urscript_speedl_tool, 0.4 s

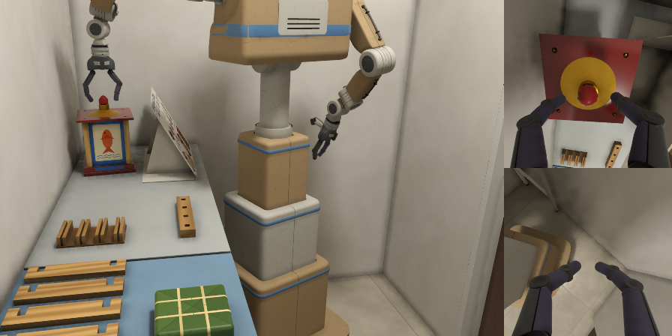R 282 550 1789, -23 91 34, 64 -12 76, 21, tips 0 -19 146, 0 19 147. L -528 297 1621, -2 100 1, 91 1 42, 70, tips 0 44 146, 0 -43 147. Base. Camera 1341, 1 32 95, 100 -2 0

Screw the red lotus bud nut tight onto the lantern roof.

speedl(in_tool([0.000, 0.000, 0.000, 0.00, 0.00, 0.00]), a=5) # right
rq_move(213) # right
set_thumb([0.000, 0.000, 0.000]) # right
set_index([0.000, 0.000, 0.000]) # right
speedl(in_tool([-0.014, 0.065, -0.125, 0.00, 0.00, 0.00]), a=5) # left
rq_move(113) # left
set_thumb([0.000, 0.000, 0.000]) # left
set_index([0.000, 0.000, 0.000]) # left
set_base([0.000, 0.000, 0.000])
